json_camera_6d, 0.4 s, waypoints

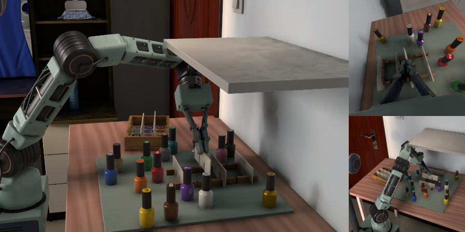R 77 85 1193, 15 91 -39, -97 5 -25, 2. Base. Camera 536, 0 -95 -30
{"arm": {"position": [0.077, 0.085, 1.193], "rotation": [0.207, -0.411, -0.888, -0.967, 0.049, -0.248], "gripper": 0.002}, "base": [0.000, 0.000, 0.000]}

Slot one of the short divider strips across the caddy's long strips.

{"arm": {"position": [0.075, 0.086, 1.192], "rotation": [0.208, -0.409, -0.888, -0.968, 0.046, -0.248], "gripper": 0.000}, "base": [0.000, 0.000, 0.000]}
